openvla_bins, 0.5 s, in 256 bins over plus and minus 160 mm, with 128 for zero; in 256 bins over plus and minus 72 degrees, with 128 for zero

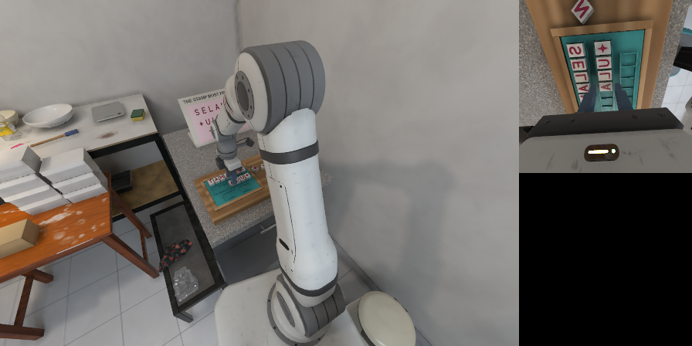R -111 18 753, 0 69 72, 53 61 -59, 34. Base. Head -17 46. Camera 637, 0 -70 -72

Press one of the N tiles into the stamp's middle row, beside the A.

184 85 159 128 93 91 78 128 128 128 128 128
